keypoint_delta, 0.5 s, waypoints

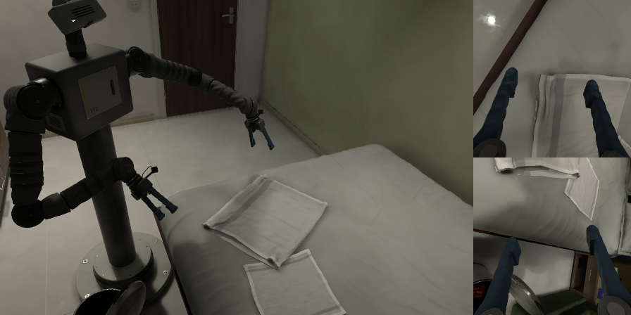R -238 946 953, 71 65 -28, 53 -75 -41, 110. L 180 955 1493, 36 93 1, 74 -28 -61, 110. Camera 1717, 3 57 82, 100 -4 0

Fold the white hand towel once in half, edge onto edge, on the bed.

done
